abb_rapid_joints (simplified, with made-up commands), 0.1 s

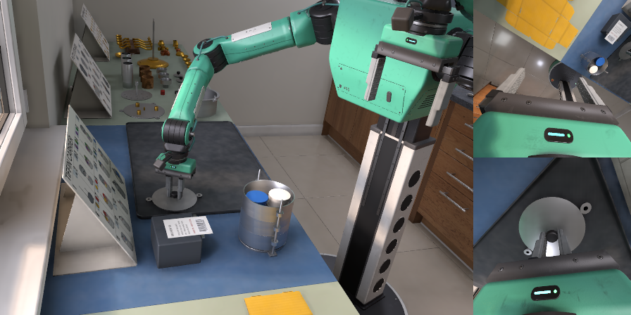R joints 59 43 -88 84 -111 69 5, 591 -276 786, -1 0 -100, 65 -76 -1, 23. L joints 111 59 -87 104 -73 107 -132, 532 332 1286, 0 -1 -100, 0 -100 1, 110. Torso joints 736. Base. Camera 1168 691 1504, -57 -68 -46, -80 60 10
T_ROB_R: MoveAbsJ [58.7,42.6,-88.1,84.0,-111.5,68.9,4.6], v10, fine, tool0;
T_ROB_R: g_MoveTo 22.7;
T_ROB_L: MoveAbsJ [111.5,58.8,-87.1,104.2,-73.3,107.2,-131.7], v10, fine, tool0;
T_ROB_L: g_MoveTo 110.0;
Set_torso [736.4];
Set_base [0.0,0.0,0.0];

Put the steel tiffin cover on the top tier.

T_ROB_R: MoveAbsJ [58.8,42.7,-88.1,84.0,-111.4,69.0,4.6], v10, fine, tool0;
T_ROB_R: g_MoveTo 0.1;
